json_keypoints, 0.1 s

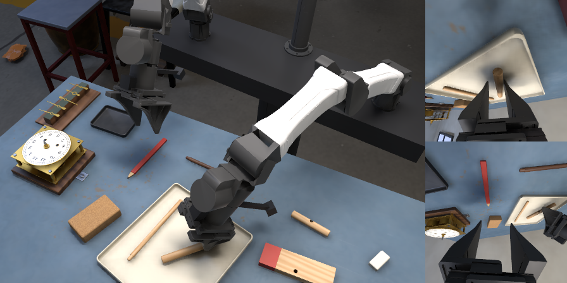R 514 -143 123, 57 11 -81, 7 98 18, 60. L 643 102 19, 45 -34 -83, 59 81 -1, 32. Camera 974 328 789, -56 -35 -75, -53 85 0
{"right": {"points": [444.9, -156.0, 221.0, 511.0, -181.6, 116.2, 516.3, -103.4, 130.8]}, "left": {"points": [589.3, 142.6, 118.4, 658.6, 123.1, 19.0, 628.3, 81.3, 19.5]}}

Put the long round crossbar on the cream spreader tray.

{"right": {"points": [444.7, -156.1, 220.9, 510.9, -181.6, 116.2, 516.2, -103.4, 130.8]}, "left": {"points": [581.6, 145.4, 142.0, 657.9, 136.0, 42.2, 613.0, 74.1, 43.0]}}
